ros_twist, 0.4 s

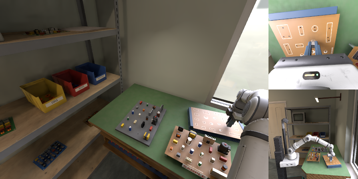R 688 -262 60, 0 0 -100, -100 2 0, 11. Base. Camera 9 176 659, 81 25 -54, 30 -96 0

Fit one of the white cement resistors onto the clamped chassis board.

twist: {linear: {x: 0.000, y: 0.000, z: -0.019}, angular: {x: 0.00, y: 0.00, z: 0.00}}
gripper: {position: 0.000}
cmd_vel: {linear: {x: 0.000, y: 0.000}, angular: {z: 0.000}}
